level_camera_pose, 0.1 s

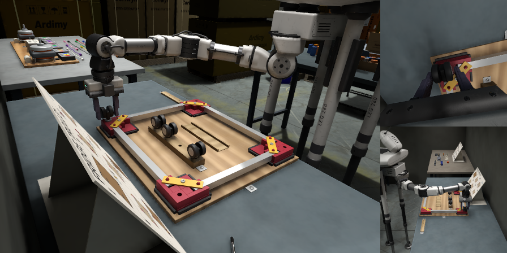R -265 366 799, 0 100 0, 81 0 59, 50. Base. Camera 420, 2 45 89, 100 -5 0
R434591450500600500581500559050 B500500500

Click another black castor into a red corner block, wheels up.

R434587450500600500581500559054
